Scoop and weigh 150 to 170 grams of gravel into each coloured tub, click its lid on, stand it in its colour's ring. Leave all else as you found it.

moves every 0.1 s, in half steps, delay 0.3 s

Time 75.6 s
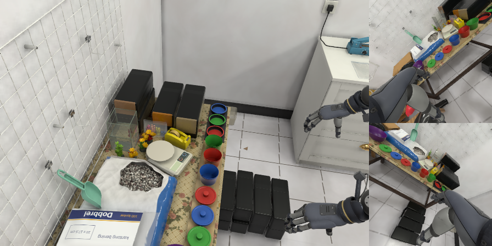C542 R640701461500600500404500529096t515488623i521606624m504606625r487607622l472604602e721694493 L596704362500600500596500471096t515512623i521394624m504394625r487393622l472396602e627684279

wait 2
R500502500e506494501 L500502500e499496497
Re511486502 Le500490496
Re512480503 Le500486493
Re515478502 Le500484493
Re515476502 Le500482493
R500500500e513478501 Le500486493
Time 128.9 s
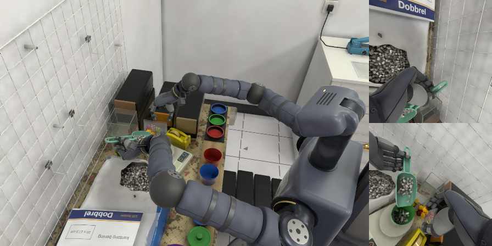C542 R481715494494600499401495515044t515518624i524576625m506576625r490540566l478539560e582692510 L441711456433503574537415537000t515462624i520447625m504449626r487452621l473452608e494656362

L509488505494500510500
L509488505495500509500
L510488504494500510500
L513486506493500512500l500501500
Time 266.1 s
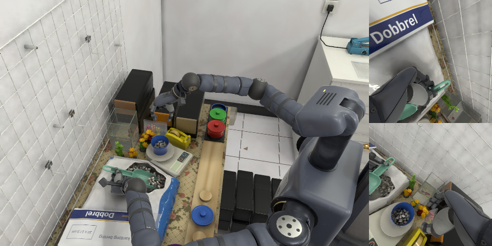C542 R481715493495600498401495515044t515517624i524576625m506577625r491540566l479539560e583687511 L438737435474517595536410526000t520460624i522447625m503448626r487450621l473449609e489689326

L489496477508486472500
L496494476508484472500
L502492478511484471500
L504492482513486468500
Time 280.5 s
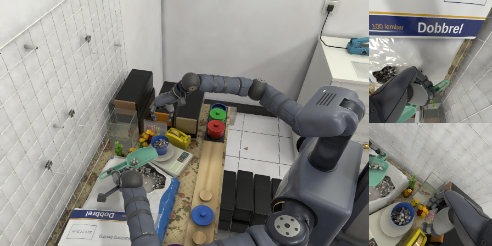C542 R481715493495600498401495515044t515517624i524576625m506577625r491540566l479539560e583688511 L437728432443514581484401505000t519460623i519446625m505448625r488449620l474449609e490692323

hold
hold
L500498500
hold
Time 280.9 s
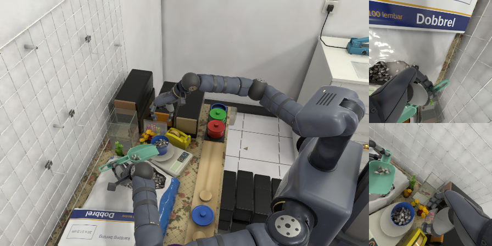C542 R481715493495600498401495515044t515517624i524576625m506577625r491540566l479539560e583688511 L438726436437510577497401510000t519460623i519446625m505448625r488450620l473449609e488692328

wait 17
Lt502472486i501519491l499500500
hold
hold
hold
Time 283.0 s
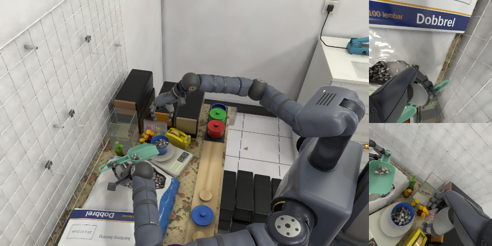C542 R481715493495600498401495515044t515517624i524576625m506577625r491540566l479539560e583688511 L438725436437510577497401510000t519460623i519446625m505448625r488450620l473449609e488692328

hold
hold
hold
hold
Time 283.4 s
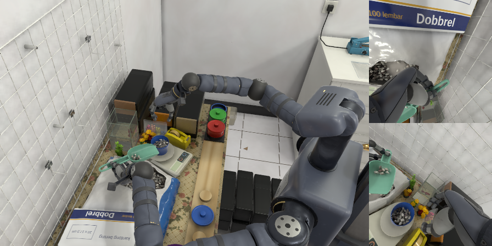C542 R481715493495600498401495515044t515517624i524576625m506577625r491540566l479539560e583688511 L438725436437510577497401510000t519460623i519446625m505448625r488450620l473449609e488692328

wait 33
Lt503472487i500520491r500503499
hold
hold
Lt502472486i498521490r501504498
hold
hold
L500498507499500502500r500502499
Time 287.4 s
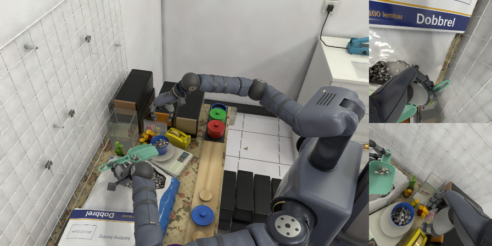C542 R481715493495600498401495515044t515517624i524576625m506577625r491540566l479539560e583688511 L438725436437510577497401510000t520460624i522447626m505448625r488450620l473449609e488692328

L502496515498498503500
L503492530496496507500
L503488542494494510500
L502484550492492514500e493488564
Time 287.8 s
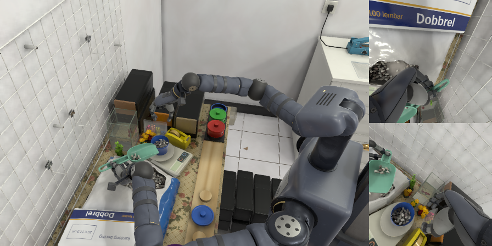C542 R481714493495600498401495515044t515517624i524576625m506577625r491540566l479539560e583688511 L438725437437510577498401510000t520460624i520446626m505449625r489451619l473449609e488692330

L502484553492490514500e495486572
L505482553491492515500
L508482545488494519500
L508476533488496523500
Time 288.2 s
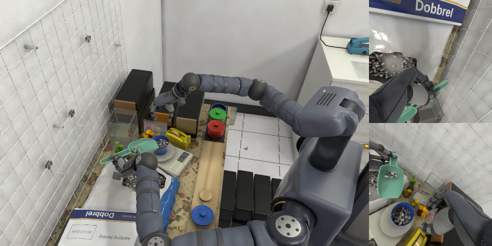C542 R481714493495600498401495515044t515517624i524576625m506577625r491540566l479539560e583688511 L438723445434509574504401515000t520460624i520446626m505449625r489451619l473449609e487691338

L512474522486496527500
L517474515483498527500
L517474511483500527500
L515474509486500527500
